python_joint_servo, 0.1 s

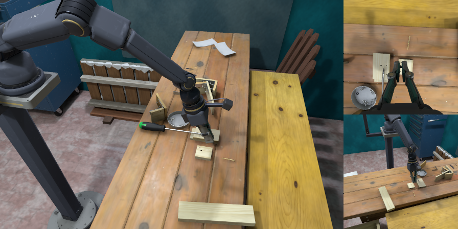R joints 12 67 28 80 -58 26 41, 689 47 69, 34 3 -94, 8 -100 0, 5. Camera 732 -516 668, -21 72 -66, 97 24 -5
arm.servo_j([0.214, 1.164, 0.483, 1.390, -1.010, 0.457, 0.719])
arm.gripper.move(0.005)

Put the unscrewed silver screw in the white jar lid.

arm.servo_j([0.191, 1.112, 0.458, 1.460, -1.017, 0.432, 0.775])
arm.gripper.move(0.000)
